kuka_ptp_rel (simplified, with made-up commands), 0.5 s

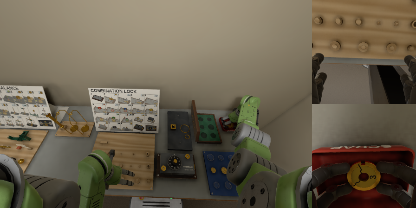R joints 33 40 11 28 151 95 26, 548 -500 -8, 0 0 -100, -5 100 0, 37, tips 18 -27 130, 18 26 131, -18 27 131, -18 -27 131. L joints -6 -48 18 147 111 159 -154, 189 186 121, 0 0 -100, 0 -100 0, 126, tips 18 74 147, 18 -74 147, -18 -74 147, -18 74 147. Torso joints 786. Base. Camera 107 0 795, 61 2 -79, 2 -100 0

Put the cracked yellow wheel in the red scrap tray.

R: PTP_REL {A1 0.00, A2 -2.41, A3 3.36, A4 1.73, A5 -1.51, A6 3.54, A7 -1.52}
R: GRIP(42.1)
R: SET_thumb({thumb_x 0.0, thumb_y -1.2, thumb_z 0.1})
R: SET_index({index_x 0.0, index_y 2.4, index_z 0.2})
R: SET_middle({middle_x 0.0, middle_y 1.3, middle_z 0.1})
R: SET_ring({ring_x 0.0, ring_y -1.1, ring_z 0.3})
L: PTP_REL {A1 0.05, A2 0.00, A3 -0.07, A4 0.06, A5 0.06, A6 -0.06, A7 0.01}
